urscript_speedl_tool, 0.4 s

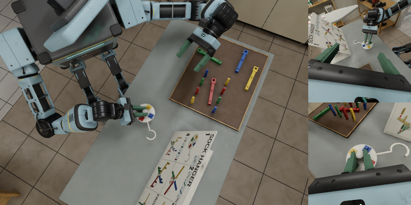R -81 984 371, 78 59 21, 25 0 -97, 20. L 103 763 492, -63 48 -61, -48 38 79, 110. Base. Camera 1058, -3 92 39, 100 4 0

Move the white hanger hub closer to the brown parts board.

speedl(in_tool([-0.035, -0.052, 0.125, 0.10, -0.01, -0.07]), a=5) # right
rq_move(254) # right
speedl(in_tool([0.000, 0.000, 0.000, 0.00, 0.00, 0.00]), a=5) # left
rq_move(0) # left
set_base([0.000, 0.000, 0.000])
